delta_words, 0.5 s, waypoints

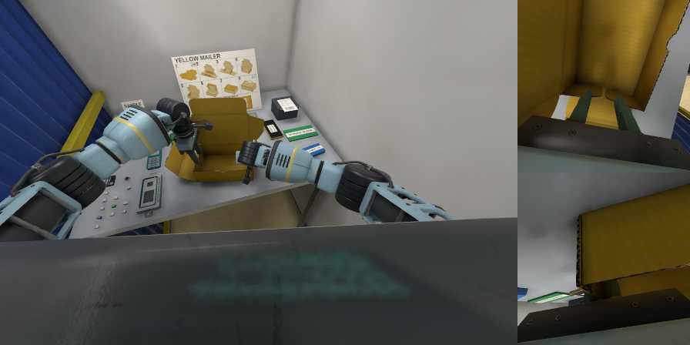R -29 556 496, -2 80 60, -100 0 -3, 9. L -247 511 477, 6 100 4, 2 3 -100, 41. Base. Camera 1436, 0 79 61, 100 0 0

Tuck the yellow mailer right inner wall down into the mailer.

R left 4 down 14 away 1 tipnear 1 close 1 L left 1 down 3 tipaway 0 open 5 B500500500
